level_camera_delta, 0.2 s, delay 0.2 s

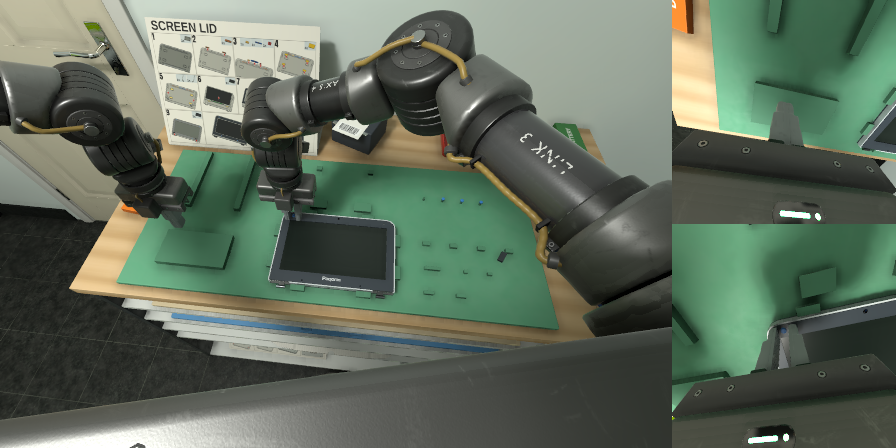R -98 595 403, 0 100 0, 99 0 -11, 14. L -329 550 355, 0 100 0, 99 0 -11, 0. Base. Head -7 58. Camera 633, 0 85 53, 100 0 0

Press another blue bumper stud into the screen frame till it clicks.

R501486500500500500506 L500500500 B500500500 E501500
